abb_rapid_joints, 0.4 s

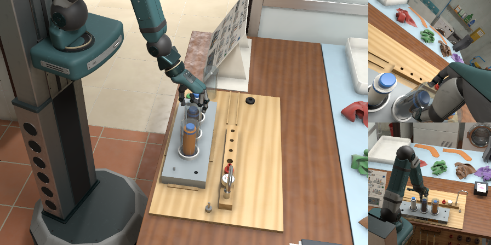R joints -1 24 138 -20 0, 490 27 178, 0 0 -100, 100 2 0, 39, tips 17 11 124, 13 85 126, 6 44 70. Torso joints 776. Base. Camera 923 -1009 1096, -31 68 -66, 90 43 3
MoveAbsJ [-1.5,24.3,138.2,-19.7,0.2], vmax, fine, tool0;
g_MoveTo 38.7;
Set_thumb [17.4,10.8,124.1];
Set_index [13.0,84.7,125.5];
Set_middle [6.3,44.4,69.5];
Set_torso [775.8];
Set_base [0.0,0.0,0.0];

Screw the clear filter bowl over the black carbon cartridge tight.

MoveAbsJ [-1.5,24.3,138.1,-19.6,0.2], vmax, fine, tool0;
g_MoveTo 25.6;
Set_thumb [-9.5,20.5,123.4];
Set_index [39.0,74.5,125.7];
Set_middle [6.3,44.4,69.2];
